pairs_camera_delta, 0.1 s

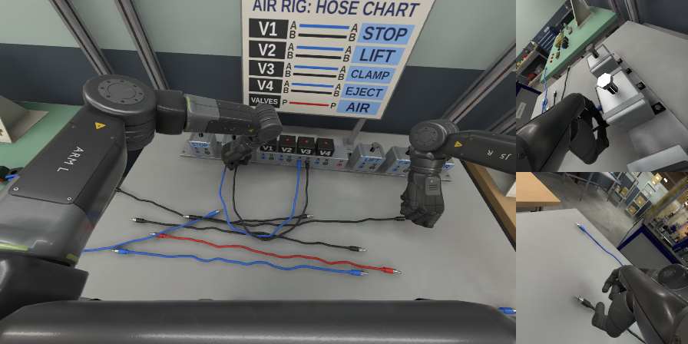R 419 113 543, 0 58 82, 5 82 -58, 10, tips 17 30 106, 18 65 108, 6 44 74, -10 40 66, -21 39 59. L -71 -24 675, 6 58 81, 100 0 -7, 0, tips 17 -38 106, 19 -54 108, 7 -45 62, -10 -42 56, -22 -41 51. Base. Head 0 54. Camera 1427, 0 -58 -82

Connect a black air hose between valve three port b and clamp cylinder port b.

R: position x=+0 y=-1 z=+0 rotation rx=-0.1 ry=+0.0 rz=+0.0 grip=+1 thumb thumb_x=+0 thumb_y=+0 thumb_z=+0 index index_x=+0 index_y=+0 index_z=+0 middle middle_x=+0 middle_y=+0 middle_z=+1 ring ring_x=+0 ring_y=+0 ring_z=+0 little little_x=-1 little_y=+0 little_z=-1 | L: position x=+0 y=-7 z=+3 rotation rx=+0.2 ry=+0.1 rz=+0.0 thumb thumb_x=+4 thumb_y=-23 thumb_z=-16 index index_x=+5 index_y=+21 index_z=-16 middle middle_x=+0 middle_y=+0 middle_z=+0 ring ring_x=-1 ring_y=+0 ring_z=+0 little little_x=+1 little_y=+1 little_z=+1 | head pan=-0.1 tilt=-0.1
